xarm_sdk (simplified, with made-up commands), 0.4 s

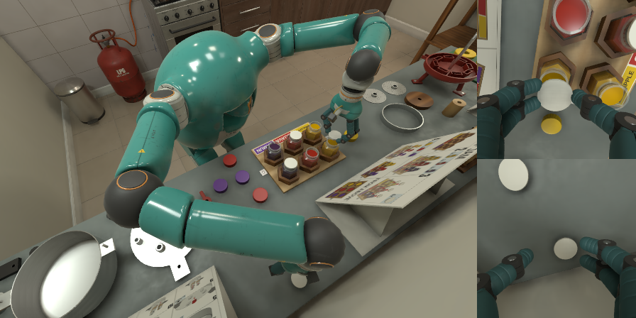R 587 -287 879, -1 0 -100, 56 83 -1, 52, tips 0 -35 145, 12 34 146, -12 35 147. L 462 121 919, 3 -1 -100, -99 14 -3, 32, tips 0 25 145, 12 -24 146, -12 -25 146. Base. Camera 571 -420 1464, -42 39 -82, 74 67 -6
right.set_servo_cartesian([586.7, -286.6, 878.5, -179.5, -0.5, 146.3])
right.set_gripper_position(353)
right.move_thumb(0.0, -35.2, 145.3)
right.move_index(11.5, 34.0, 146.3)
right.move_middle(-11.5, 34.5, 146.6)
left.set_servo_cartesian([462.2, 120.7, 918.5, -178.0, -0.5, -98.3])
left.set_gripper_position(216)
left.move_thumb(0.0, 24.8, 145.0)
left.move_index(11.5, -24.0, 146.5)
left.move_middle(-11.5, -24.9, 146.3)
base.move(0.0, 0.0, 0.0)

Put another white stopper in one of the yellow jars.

right.set_servo_cartesian([586.4, -286.2, 878.6, -179.1, -0.1, 146.1])
right.set_gripper_position(355)
right.move_thumb(0.0, -35.0, 145.3)
right.move_index(11.5, 34.6, 146.3)
right.move_middle(-11.5, 34.4, 146.7)
left.set_servo_cartesian([462.2, 121.0, 916.5, -178.0, -0.5, -98.3])
left.set_gripper_position(115)
left.move_thumb(0.0, 7.5, 139.1)
left.move_index(11.5, -10.9, 142.4)
left.move_middle(-11.5, -11.9, 142.4)
base.move(-0.2, 0.0, 0.0)
